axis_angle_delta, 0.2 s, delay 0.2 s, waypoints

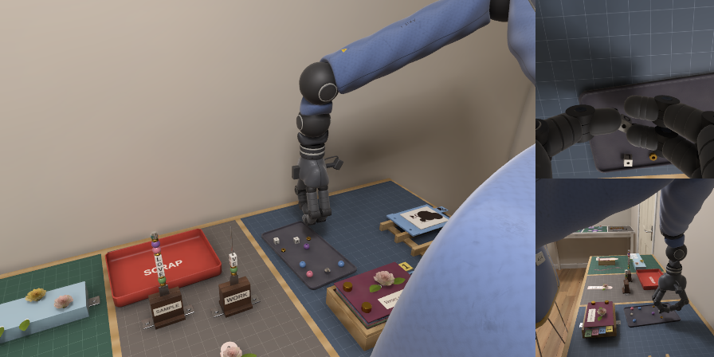R 672 -168 56, -1 0 -100, -98 19 1, 3, tips 0 -15 159, 15 9 159, -15 13 161. Camera -28 330 609, 78 -42 -46, -48 -88 -1

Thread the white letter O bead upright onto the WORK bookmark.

position: -3.0 5.7 5.8; rotation: -0.03 0.06 1.00 7.4; gripper: 0.0; thumb: 0.0 0.4 -0.2; index: 0.0 0.0 0.0; middle: 0.0 -0.5 -0.2
